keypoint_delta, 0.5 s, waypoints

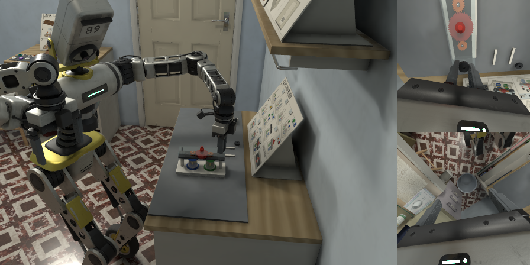R -343 459 710, 0 100 0, 49 0 87, 110. L 100 663 1042, 0 100 0, 39 0 92, 22. Base. Camera 1539, 1 50 87, 100 -2 0

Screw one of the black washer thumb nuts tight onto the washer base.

L500500500498500475502500525 B500500500
